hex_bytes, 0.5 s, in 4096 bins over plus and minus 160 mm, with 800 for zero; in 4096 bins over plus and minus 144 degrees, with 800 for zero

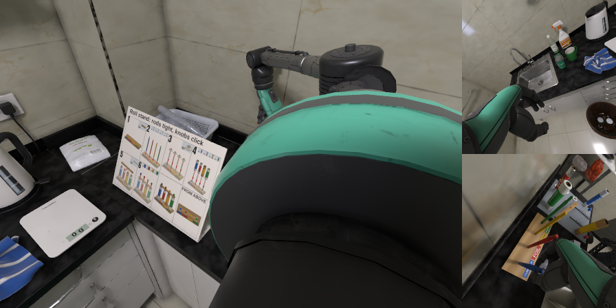R 125 412 683, -26 94 22, 75 34 -57, 6, tips 14 32 124, 15 61 126, 7 45 63, -10 43 56, -22 42 51. L -470 252 -184, 1 100 -1, 95 -1 -32, 30, tips 15 -24 125, 24 -69 126, 6 -69 126, -10 -41 66, -21 -39 59. Base. Head -63 38. Camera 1433, 2 63 78, 100 -2 0

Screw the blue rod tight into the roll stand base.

81D7F07FC8006F1527E1E7FD7D18017F78398028017F28277FD7F38257FA7F4820800800800800800800B08800800800800800800800800800800800800800800800800800800800800
